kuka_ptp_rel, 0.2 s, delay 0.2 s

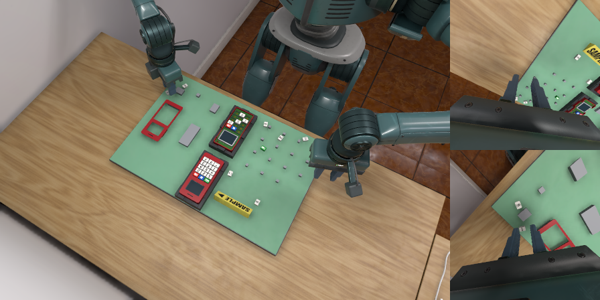R joints 104 66 -124 123 -97 69 85, 358 -281 50, 0 0 -100, 47 88 0, 23. L joints 95 51 -100 113 -90 83 -98, 419 203 114, 0 0 -100, 34 -94 0, 27. Torso joints 418. Base. Camera 791 139 838, -39 -21 -90, -49 87 1

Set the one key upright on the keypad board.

R: PTP_REL {A1 -0.08, A2 -0.04, A3 -0.05, A4 -0.15, A5 0.07, A6 -0.05, A7 -0.26}
